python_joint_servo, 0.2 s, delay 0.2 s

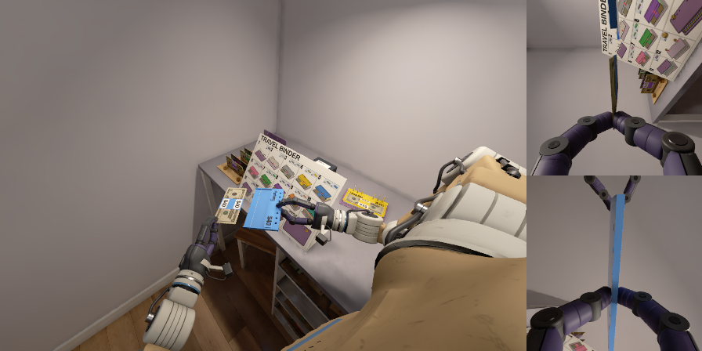R joints 1 81 -76 111 59 22 61, 345 -350 228, 85 53 -2, 5 -5 100, 0, tips 0 -8 144, 0 7 146. L joints 35 0 -88 81 31 -15 36, 424 -176 227, 66 -75 -3, -5 -1 -100, 0, tips 0 5 144, 0 -6 145. Torso joints 699. Base. Head -40 39. Camera 79 -59 670, 59 -50 -63, -65 -76 0
right.servo_j([0.011, 1.412, -1.330, 1.944, 1.029, 0.380, 1.062])
right.gripper.move(0.000)
right.move_thumb(0.000, -0.008, 0.144)
right.move_index(0.000, 0.007, 0.146)
left.servo_j([0.618, 0.002, -1.538, 1.406, 0.545, -0.270, 0.636])
left.gripper.move(0.000)
left.move_thumb(0.000, 0.005, 0.144)
left.move_index(0.000, -0.006, 0.145)
torso.move(0.699)
base.move(0.000, 0.000, 0.000)
head.move(-0.701, 0.681)

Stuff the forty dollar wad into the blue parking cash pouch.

right.servo_j([0.028, 1.383, -1.318, 1.915, 1.013, 0.396, 1.077])
right.move_thumb(0.000, 0.020, 0.126)
right.move_index(0.000, -0.035, 0.113)
left.move_thumb(0.000, -0.022, 0.125)
left.move_index(0.000, 0.035, 0.113)
head.move(-0.699, 0.681)
